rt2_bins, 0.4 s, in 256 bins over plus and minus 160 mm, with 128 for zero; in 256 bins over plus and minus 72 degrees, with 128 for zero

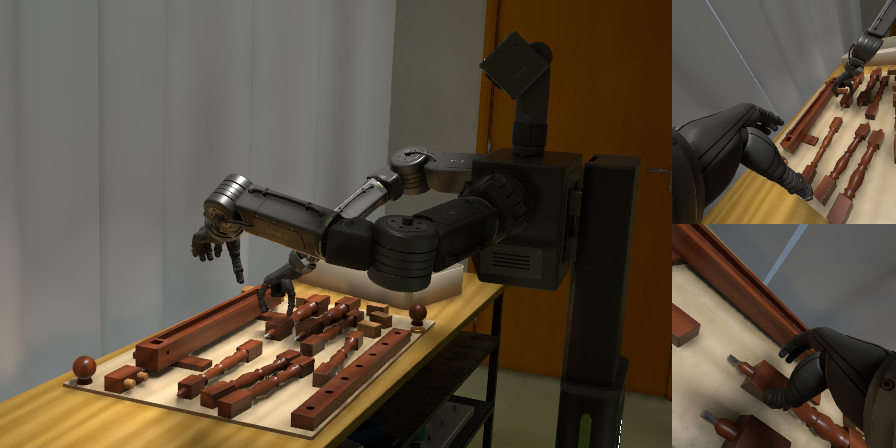R 603 -71 75, 0 0 -100, 100 -1 0, 49, tips 13 9 105, 20 70 105, 5 70 105, -8 34 55, -18 33 50. L 499 365 283, 2 -37 -93, -81 54 -23, 81, tips 13 10 103, 18 -89 104, 3 -90 105, -11 -90 102, -24 -88 86. Base. Camera -234 1720 658, 36 -91 -19, -93 -37 4

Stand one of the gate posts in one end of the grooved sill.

0 128 128 127 128 128 128 100 128 128 128 128 128 128 128 128 128 128 128 128 128 128 128 126 127 125 127 128 125 0 128 128 128 128 128 128 128 128 128 128 128 128 128 128 128 128 128 128
